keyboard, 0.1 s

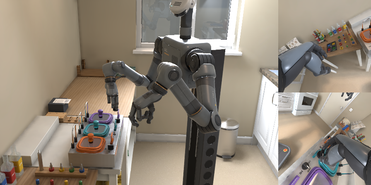R -138 694 1563, 0 100 0, 15 0 -99, 15, tips 18 32 123, 26 71 126, 6 55 121, -14 43 56. L 17 527 1038, 0 100 1, 94 0 34, 36, tips 17 -20 124, 26 -73 124, 6 -73 124, -13 -40 67. Base. Camera 1767, 0 36 93, 100 -1 0

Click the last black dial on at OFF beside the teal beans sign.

R> f1 s7 q4 x15 thumb -1 1 -1 index 0 -1 0
